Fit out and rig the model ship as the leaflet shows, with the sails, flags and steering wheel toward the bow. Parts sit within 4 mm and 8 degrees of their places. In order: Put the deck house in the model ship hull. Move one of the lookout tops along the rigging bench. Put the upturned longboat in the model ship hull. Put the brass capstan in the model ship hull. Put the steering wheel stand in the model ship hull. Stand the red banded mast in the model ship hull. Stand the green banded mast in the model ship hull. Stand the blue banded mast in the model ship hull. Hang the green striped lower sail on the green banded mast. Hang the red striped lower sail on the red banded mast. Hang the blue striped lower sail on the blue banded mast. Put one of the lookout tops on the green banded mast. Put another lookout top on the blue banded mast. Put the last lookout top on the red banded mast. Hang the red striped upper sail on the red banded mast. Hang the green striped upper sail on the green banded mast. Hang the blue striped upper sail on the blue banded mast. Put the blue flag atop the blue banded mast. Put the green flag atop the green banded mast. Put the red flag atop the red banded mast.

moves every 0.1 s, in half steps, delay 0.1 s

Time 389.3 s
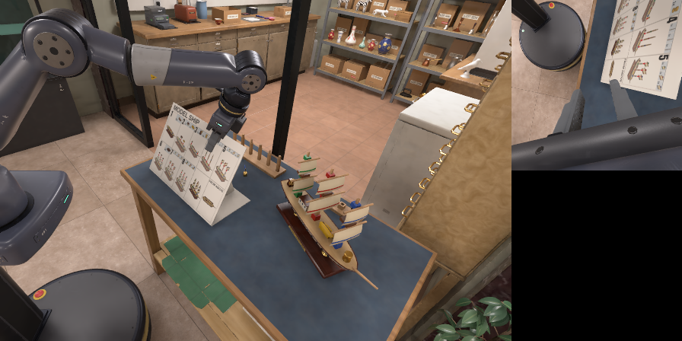C538 R475601407464592517531495595037e417537380

B467567462
B467567462
B468566463
B468565464
B468564464
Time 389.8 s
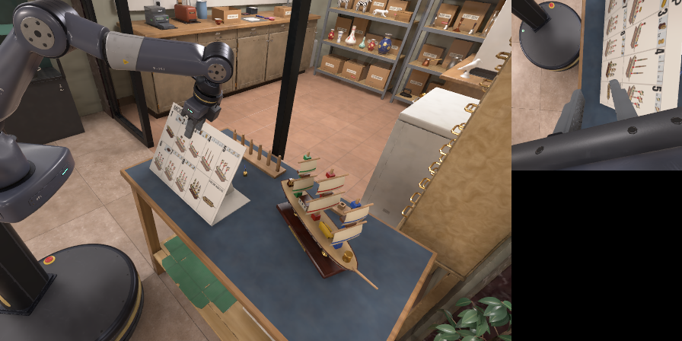C538 R459601422467592522545495589037e398537403

B469563464
B470561465
B470560466
B471558467
B472557468
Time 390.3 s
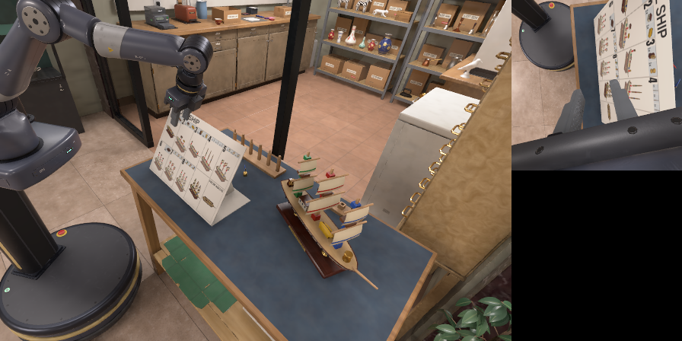C538 R447601437470592526556495583037e384537427

B473556469
B474553470
B474550471
B475548473
B476547474
